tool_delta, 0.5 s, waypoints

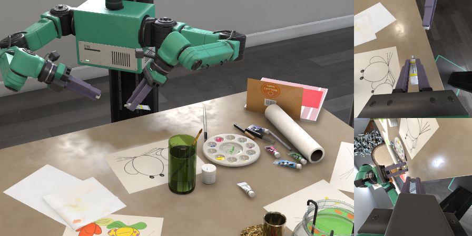R -240 829 1576, 86 51 8, -50 80 32, 14. L -128 855 1565, -59 80 -11, -31 -10 95, 17. Camera 1736, 1 50 87, 100 -1 0

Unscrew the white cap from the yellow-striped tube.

R486510551458513480494 L429408455525481443483
